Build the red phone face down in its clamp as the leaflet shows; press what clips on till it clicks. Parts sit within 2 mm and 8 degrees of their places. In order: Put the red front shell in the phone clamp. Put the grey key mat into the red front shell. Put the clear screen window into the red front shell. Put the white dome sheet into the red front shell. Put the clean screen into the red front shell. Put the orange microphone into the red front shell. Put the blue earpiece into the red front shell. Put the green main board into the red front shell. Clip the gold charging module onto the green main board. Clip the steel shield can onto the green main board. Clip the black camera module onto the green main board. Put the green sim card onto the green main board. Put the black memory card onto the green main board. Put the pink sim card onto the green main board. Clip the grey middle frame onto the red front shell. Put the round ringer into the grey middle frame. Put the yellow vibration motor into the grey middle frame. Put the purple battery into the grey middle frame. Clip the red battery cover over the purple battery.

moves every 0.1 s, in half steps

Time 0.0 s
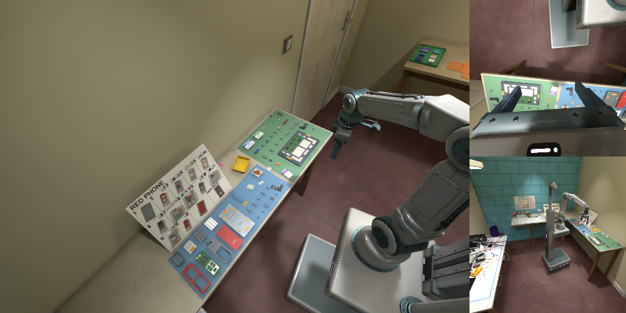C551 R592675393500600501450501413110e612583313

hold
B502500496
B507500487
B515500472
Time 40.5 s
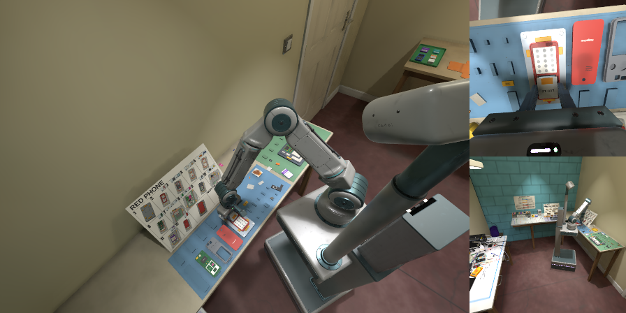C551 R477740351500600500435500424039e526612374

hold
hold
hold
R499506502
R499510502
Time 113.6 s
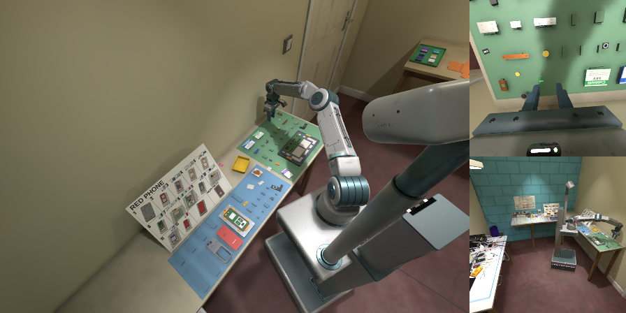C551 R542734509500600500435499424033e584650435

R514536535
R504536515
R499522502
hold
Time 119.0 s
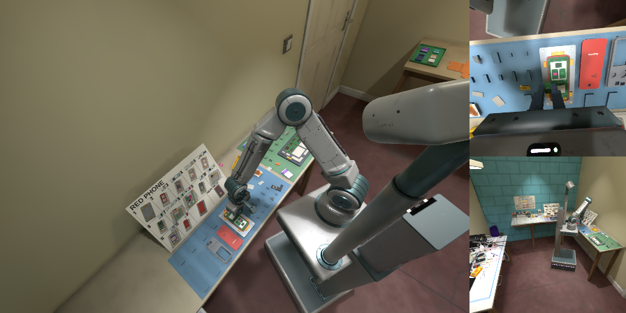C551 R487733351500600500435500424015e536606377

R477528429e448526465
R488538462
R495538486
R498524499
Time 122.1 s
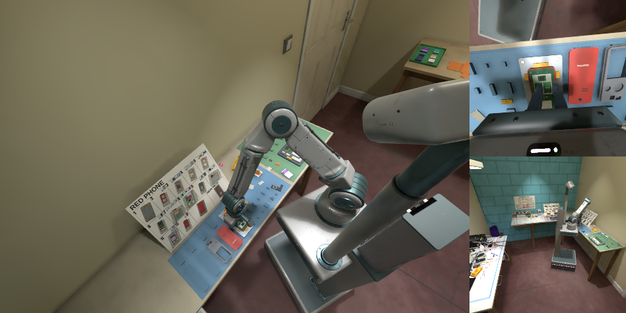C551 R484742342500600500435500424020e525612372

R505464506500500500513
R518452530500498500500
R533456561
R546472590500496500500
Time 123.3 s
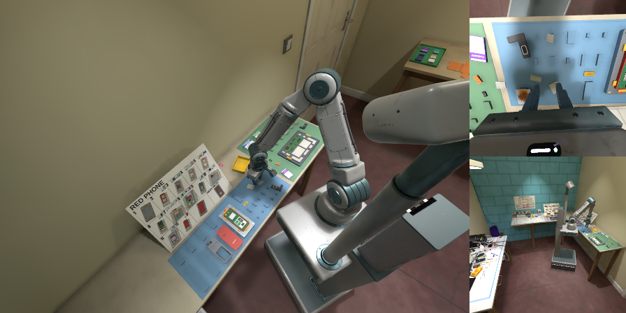C551 R512733394500600500440500420033e562602395

R560500612500496500500e571512546
R561500613500496500500e573516545
R560500615
R559500614500496500500
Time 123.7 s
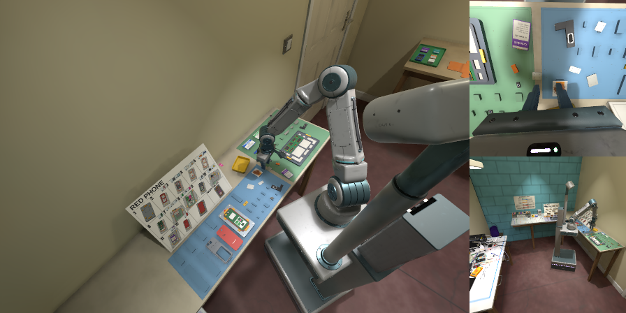C551 R524733418500600500442500418033e577605404

R560500612500496500500
R561500613502496501500
R561500613503496500500e560532533
R559502614501496498500
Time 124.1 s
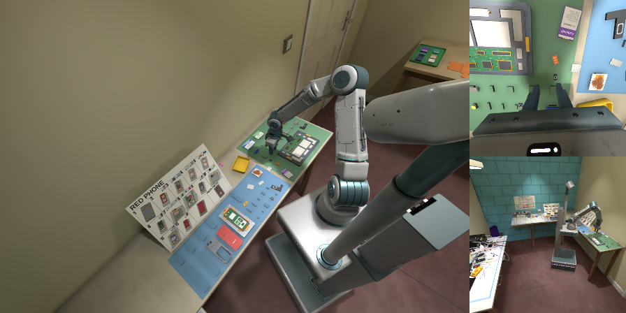C551 R537732441500600500445500417033e590611411

R559502614500496500500
R559500614
R561500613502496501500
R561500613
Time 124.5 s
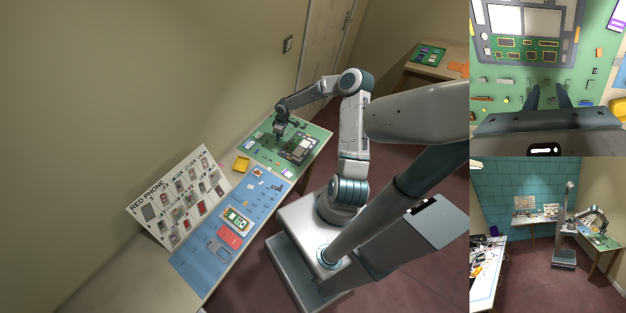C551 R550733465499600500447499415033e600619418

R561502613501496498500
R559500614501496498500e527560534
R559502614
R560502615502496501500
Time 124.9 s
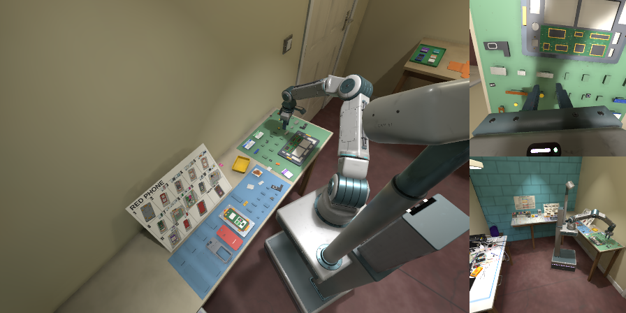C551 R562733488500600499449499414033e606632426

R559500614
R557500612501496498500
R553504607501496498500
R545516589
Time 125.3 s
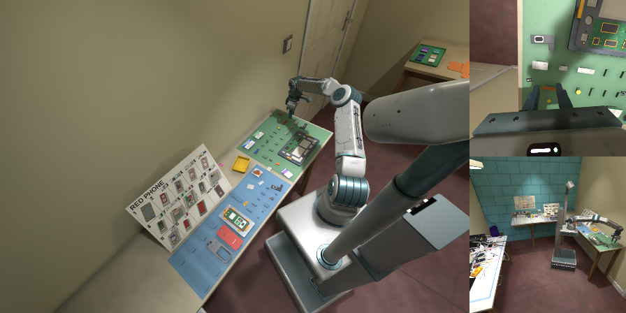C551 R575733512500600499452499412033e604648433

R533526563503498500500
R519534536503498500500
R506536516
R499524504
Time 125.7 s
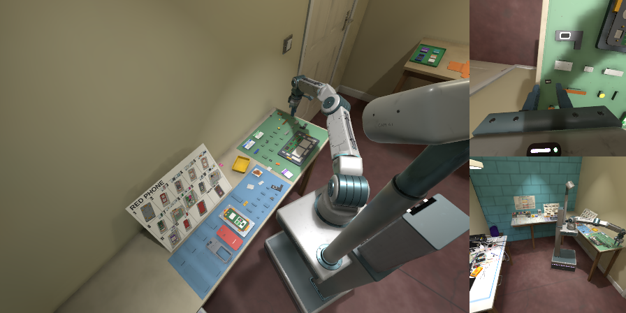C551 R580739520500600500453499412033e600661437

hold
hold
hold
hold
R498512499500500500489
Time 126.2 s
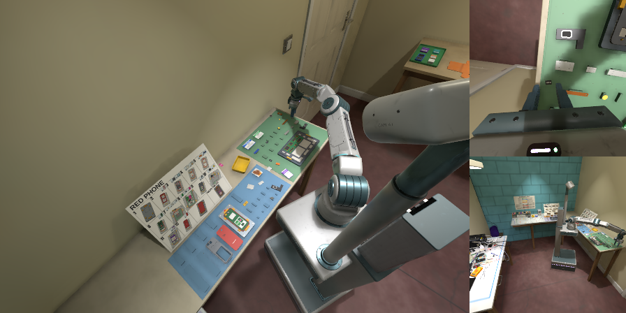C551 R580740521500600500453500412033e600661437

R498524496
R498530496
R501526498
R500518500
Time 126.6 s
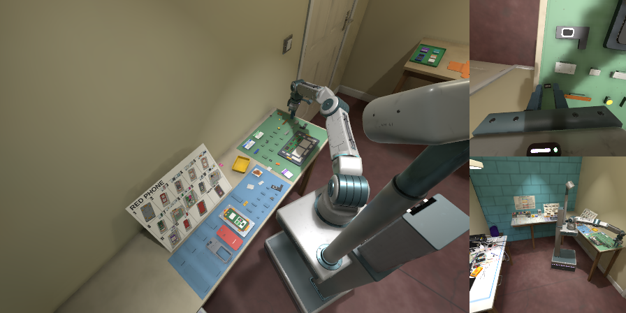C551 R579745520500600500453500412022e600664438

R500512500
R500508500
R500506500
R500506500
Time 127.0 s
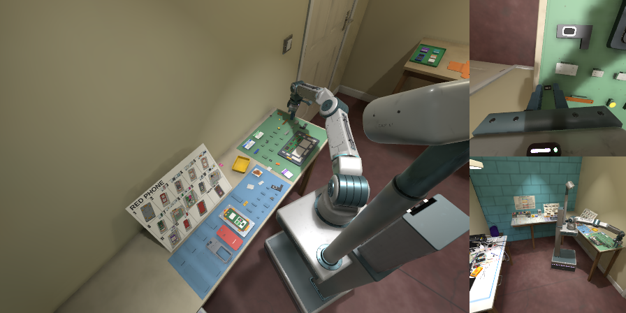C551 R579747520500600500453500412021e599665438

hold
hold
R500506500500500500497
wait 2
R500506500499500502497
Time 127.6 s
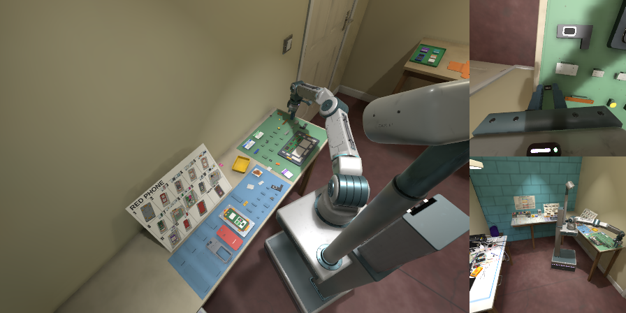C551 R579747520500600501453501412019e599665438

hold
R498506499500500500497
hold
hold
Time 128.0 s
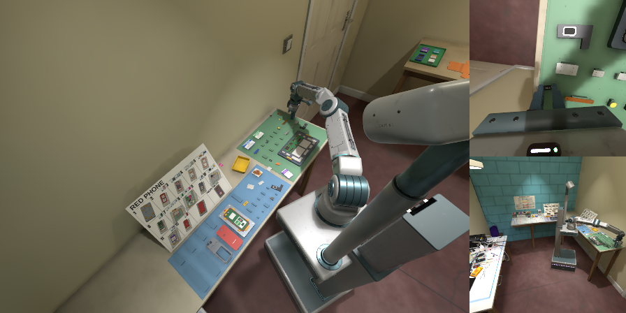C551 R579747520500600501453501412014e599664438

R500488497
R498466496e511480495
R493434485
R483422466
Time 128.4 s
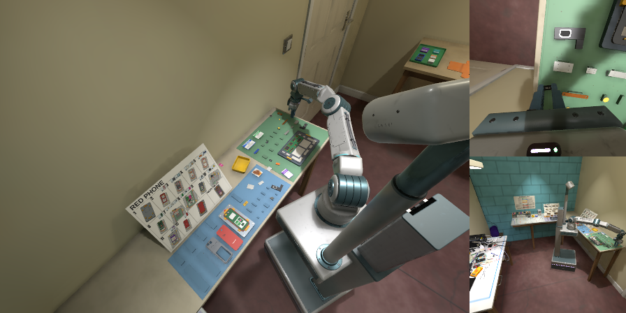C551 R579741519500600500453500412014e601660437

R466440431500502500500
R450472398497504500500
R442492382497504500500e525408459
R440498381499504502500e514420461
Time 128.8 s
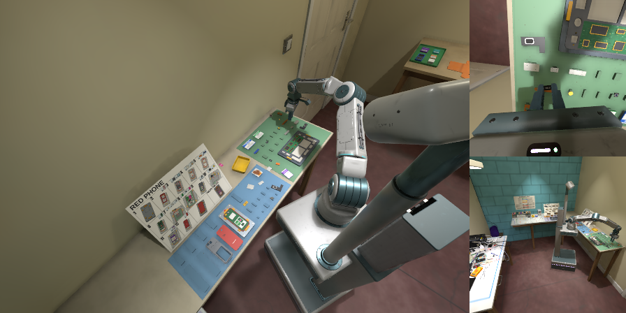C551 R570733501500600500451500413014e607639429

R440500381499504502500e500428463
R442500382500504500500e487434463
R442498382500504500500
R440500381497504500500
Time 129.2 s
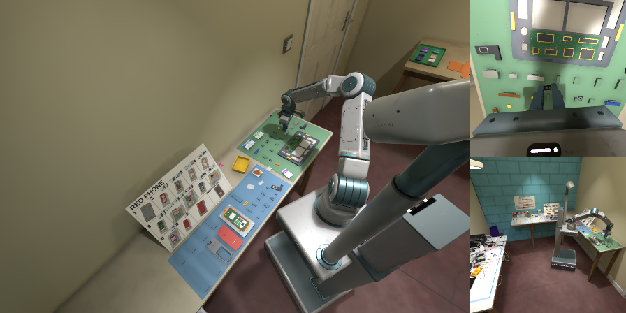C551 R559733479500600501449501414014e605624421

R439500382497506500500
R439500382
R442498382500504500500e459456468
R442498382500504500500
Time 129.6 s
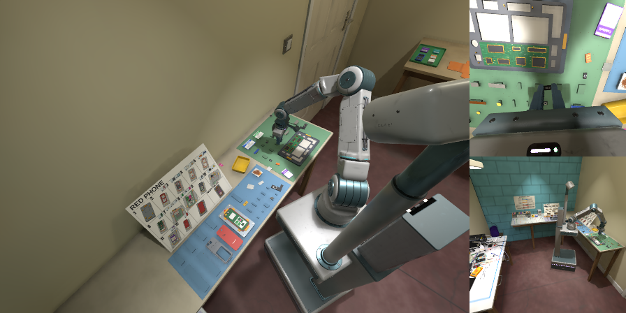C551 R545733452500600501446501416014e596613414

R441500384499504502500
R441500384497504500500
R442500382498504499500
R442500382500504500500
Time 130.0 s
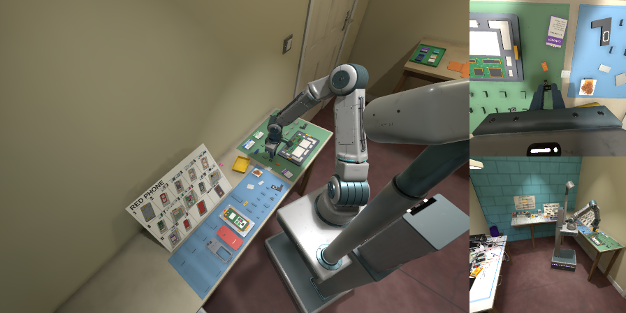C551 R534733430500600500443500418014e584606406

R442500382500504500500e440478464
R442498385e438484466
R442500385497504500500
R442500382
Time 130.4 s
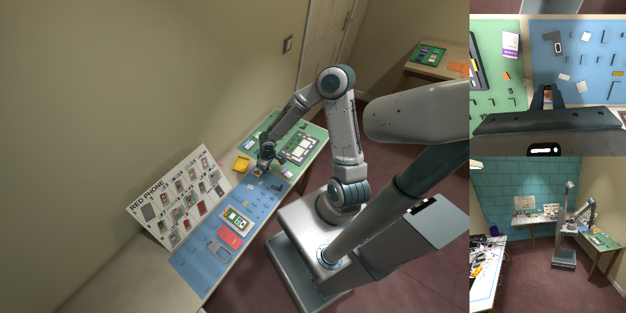C551 R521733403500600500441500419014e570601398

R442500382500504500500
R442498385500504500500
R444500383500504500500
R444500383500504500500e434506458
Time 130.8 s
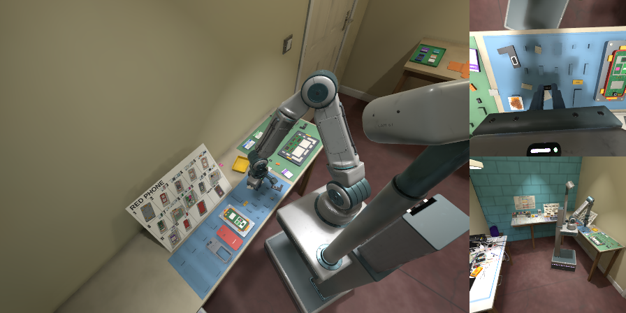C551 R509733379500600501439501421014e555600387

R442500382500504500500e436510459
R442500385497504500500e436512456
R442500385497504500500e436514449
R445502391500504500500e439518451
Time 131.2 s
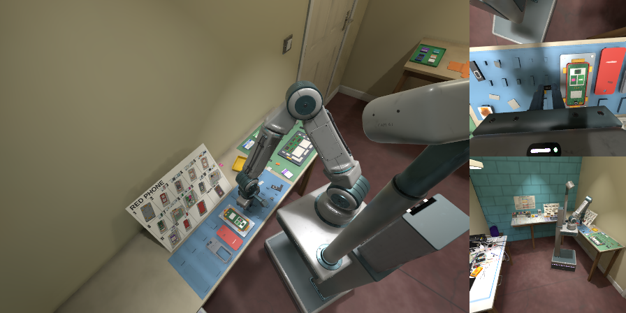C551 R496732354500600500436500423014e541602378

R457516412e440524460
R470530439499502502500
R485540467
R494538488
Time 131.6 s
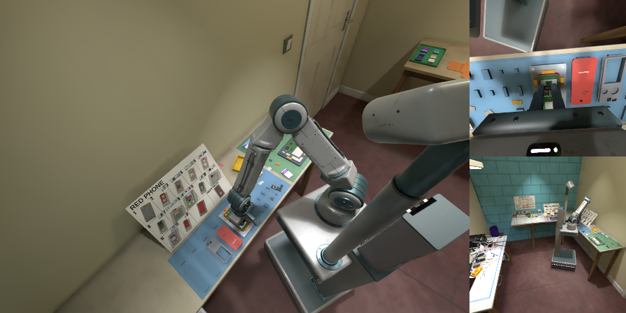C551 R489738340500600500435500424014e530607370

R498524499500500500500
hold
hold
hold
hold
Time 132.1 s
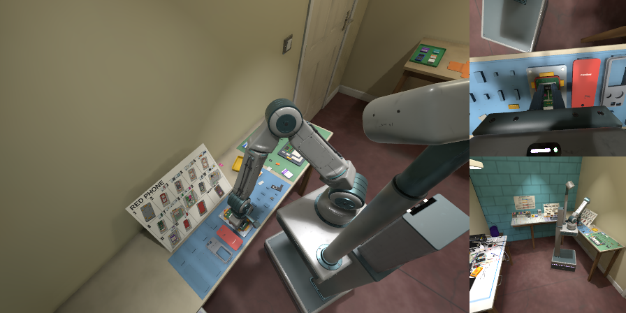C551 R489741340500600500435500424014e528609370

R500504500
R500510500
hold
hold
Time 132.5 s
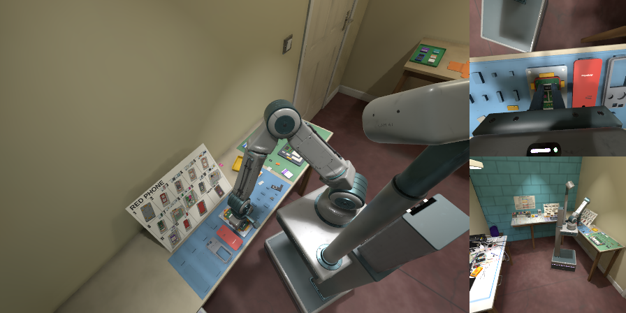C551 R489742340500600500435500424014e527610369

hold
R502500501498500499500
hold
hold
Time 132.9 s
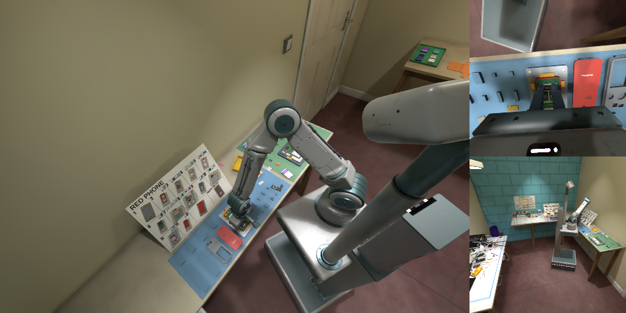C551 R489742340500600499435500424014e527610370

hold
hold
R500500500502500501500
hold
hold
